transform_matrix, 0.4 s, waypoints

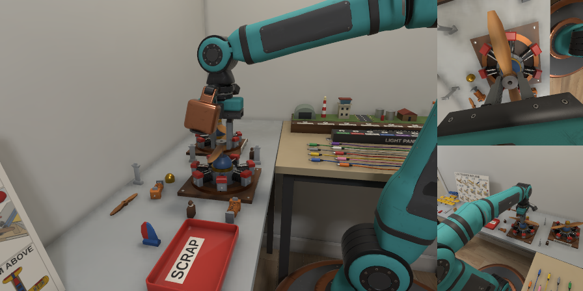R 319 296 113, 0 0 -100, -60 -80 0, 30. Camera -307 548 341, 88 -34 -32, -37 -93 -3
matrix: 0.800 -0.600 -0.002 0.319 -0.600 -0.800 0.003 0.296 -0.004 -0.002 -1.000 0.113; gripper: 0.030

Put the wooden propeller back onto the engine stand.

matrix: 0.800 -0.600 -0.002 0.318 -0.600 -0.800 0.003 0.295 -0.004 -0.001 -1.000 0.112; gripper: 0.000
